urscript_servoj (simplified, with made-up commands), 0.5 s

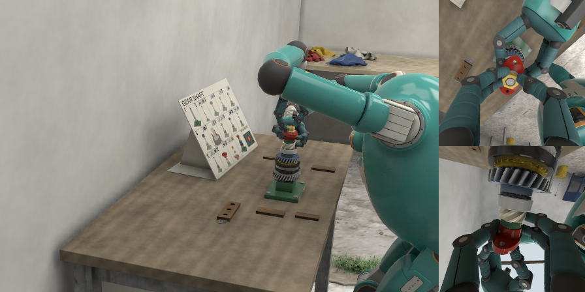R joints 73 71 -64 120 -12 33 -21, 380 -2 187, -16 98 -10, -96 -18 -22, 32, tips 0 -26 146, 12 26 146, -12 20 144. L joints 126 44 -72 110 -71 92 -48, 384 -5 229, 1 0 -100, -79 -61 -1, 14, tips 0 16 143, 12 -11 144, -12 -20 145. Torso joints 412. Camera 59 1808 766, 28 -91 -32, -95 -31 3
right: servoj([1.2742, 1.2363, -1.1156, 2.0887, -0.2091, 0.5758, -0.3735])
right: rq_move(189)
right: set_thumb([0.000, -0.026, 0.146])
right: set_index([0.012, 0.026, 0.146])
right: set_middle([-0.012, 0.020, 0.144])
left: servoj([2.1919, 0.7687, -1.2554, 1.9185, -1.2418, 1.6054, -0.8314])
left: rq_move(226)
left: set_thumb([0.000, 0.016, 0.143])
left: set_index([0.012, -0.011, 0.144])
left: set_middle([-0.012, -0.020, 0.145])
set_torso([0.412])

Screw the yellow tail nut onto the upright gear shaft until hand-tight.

right: servoj([1.2747, 1.2546, -1.1012, 2.1003, -0.2054, 0.5712, -0.3786])
right: rq_move(219)
right: set_thumb([0.000, 0.009, 0.129])
right: set_index([0.012, -0.003, 0.135])
right: set_middle([-0.012, -0.001, 0.136])
left: servoj([2.2552, 0.7973, -1.3180, 1.9260, -1.1857, 1.5673, -0.4014])
left: rq_move(225)
left: set_thumb([0.000, 0.018, 0.143])
left: set_index([0.012, -0.013, 0.145])
left: set_middle([-0.012, -0.021, 0.146])
set_torso([0.409])
